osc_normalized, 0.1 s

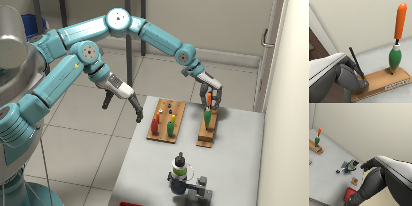R 567 3 325, 0 0 -100, 100 0 0, 96, tips 15 -12 123, 21 106 124, 4 106 125. L 728 416 67, 15 -39 -91, -94 -35 0, 7, tips 15 -31 125, 15 -62 126, 6 -44 68. Camera 1115 -1017 1374, -30 69 -66, 91 40 1

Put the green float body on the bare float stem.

[0.000, 0.000, 0.000, 0.000, 0.000, 0.000, -1.00, 0.000, 0.000, 0.000, 0.000, 0.000, 0.000, 0.000, 0.000, 0.000, 0.000, 0.000, 0.000, 0.000, 0.000, 0.000, 0.68, 0.000, 0.000, 0.000, 0.000, 0.000, 0.000, 0.000, 0.000, 0.000]
